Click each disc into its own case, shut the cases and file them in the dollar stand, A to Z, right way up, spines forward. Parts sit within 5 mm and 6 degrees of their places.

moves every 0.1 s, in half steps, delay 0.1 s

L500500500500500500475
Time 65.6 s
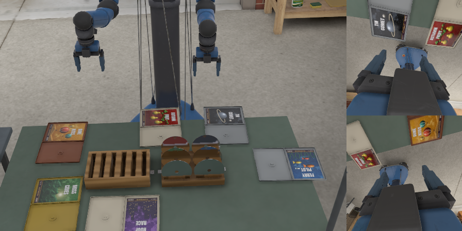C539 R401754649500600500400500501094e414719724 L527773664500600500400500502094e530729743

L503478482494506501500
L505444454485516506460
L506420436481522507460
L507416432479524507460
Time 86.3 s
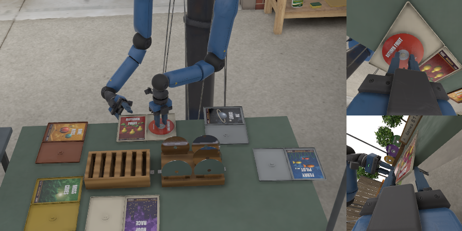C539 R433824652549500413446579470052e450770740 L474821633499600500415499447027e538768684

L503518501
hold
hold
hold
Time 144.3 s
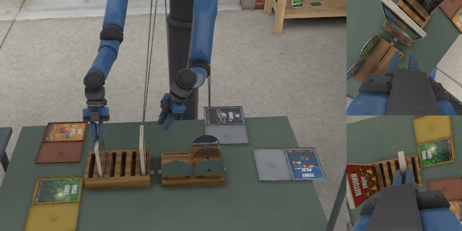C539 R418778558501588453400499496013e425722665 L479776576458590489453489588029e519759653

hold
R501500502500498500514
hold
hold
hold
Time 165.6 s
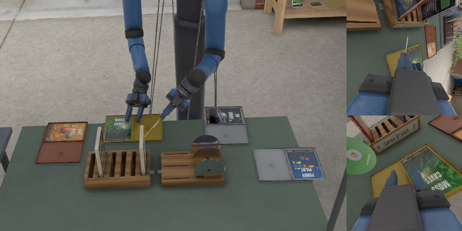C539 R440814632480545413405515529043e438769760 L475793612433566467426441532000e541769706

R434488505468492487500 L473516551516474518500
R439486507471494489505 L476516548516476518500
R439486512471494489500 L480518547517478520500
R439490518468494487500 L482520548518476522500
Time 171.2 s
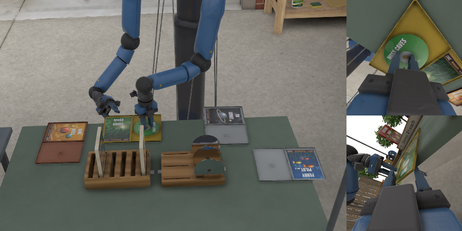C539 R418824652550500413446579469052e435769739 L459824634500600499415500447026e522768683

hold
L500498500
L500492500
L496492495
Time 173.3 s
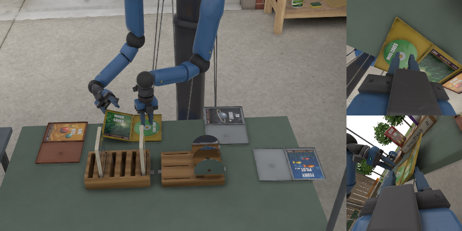C539 R419813652549501413434565464052e443770746 L460812625496600496407495465026e521767680

R552444500480500534500 L523474429492534507500
R563452498479500532500 L525476429491534505500
R569456498479500532500 L529476429489534506500
R566460495480500534500 L532476431489536506500
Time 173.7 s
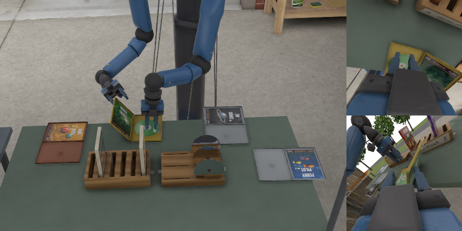C539 R431800652549501413420540456052e453768757 L465806610489599492401489491026e521767675

R558466491480500534500 L531476429489534506500
R556480490482500533500 L531478429489534506500
R558494491482500533500 L531478429489534506500
R565510498481500532500 L532478431489534506500
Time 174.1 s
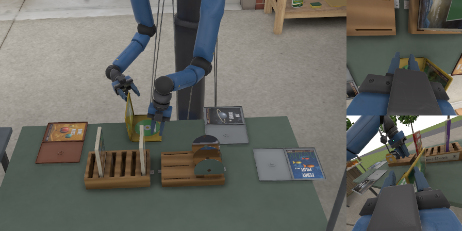C539 R444792650548501413413511452052e454766766 L472801594482598488403484518026e521765668

R568526501481500532500 L534476430489534506500
R566540503482500533500 L535476434489534506500
R560546503482498533500 L535476434489534506500
R552550504482498533500 L535476434489534506500
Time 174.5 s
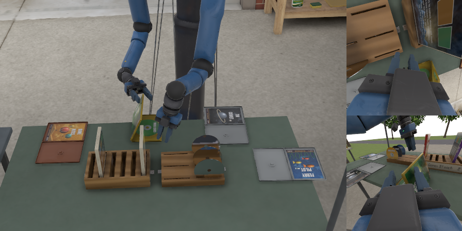C539 R459797650548500412414483452052e448765772 L479796579474596486412482543026e523762659

R541552503482500533500 L536476436487534506500
R532556502482500533500 L536476438487534506500
R528552503482500533500 L538476441487532506500
R532532513482500533500 L539474441487532506500
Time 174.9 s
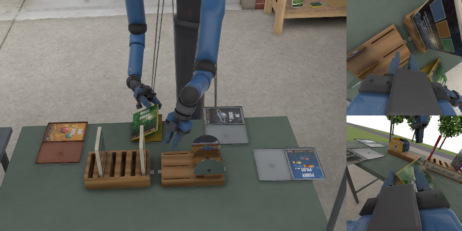C539 R468809650549500413422456456052e442766769 L487791565466593486427483566026e525757648

R531510524482500533500 L538474443487534506500
R514504531482500533500 L539472445487534506500
R495506535482500533500 L536474450489530506500
R484508535482500533500 L522484472493518504500
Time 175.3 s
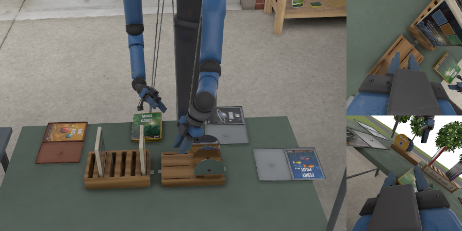C539 R474814654549500413436432464052e438766770 L496785552457590487447487584026e530750637

R481508532482500533497 L508494491496506501500
R475512521482500533500
R468516506482500533495
R466518499481500532500
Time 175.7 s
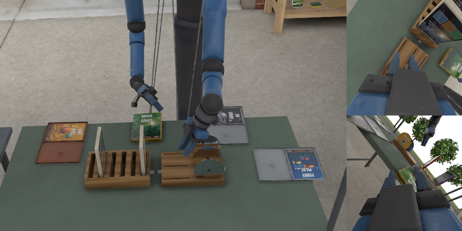C539 R469816661548500412456414475052e441765774 L499783548455588488455489588026e532747633

R468518498481500532496
R468520498482500533500
R466520499483500533500
R466518499483500533500
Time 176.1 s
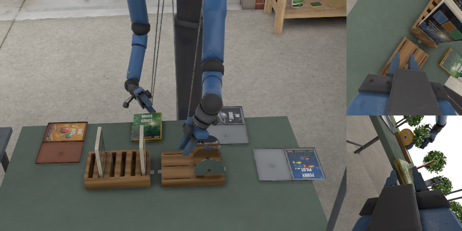C539 R462820661549500413479403489044e447766770 L499783548455588488454489588026e531747634

R468516500483500531500
R481510500489500518500
R494504500497500505497
R500500500500500500497
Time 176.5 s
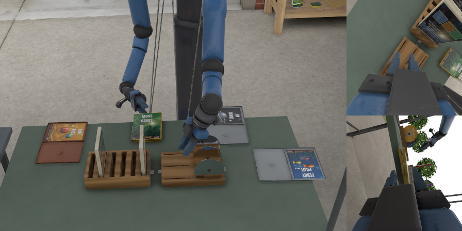C539 R456823661549500413500400500044e450767764 L499783548455589488454489588026e531747634

R500498500500500500497
R500500500500500500497
R500500500
hold
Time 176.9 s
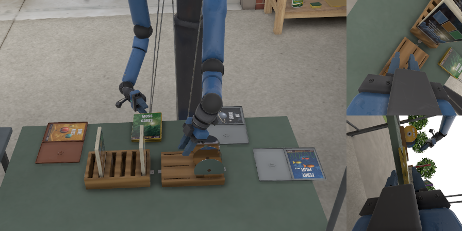C539 R456823661549500413500400500041e450767764 L499783548455588488454489588026e531747634

hold
R510500486
R522500470500502500500
R526500464
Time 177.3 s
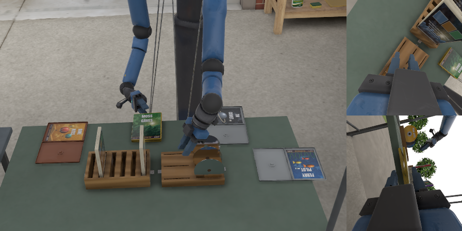C539 R457823658548500413500400500041e449767764 L499783548455588488454489588026e531747634

R523498467
R515498480
hold
hold
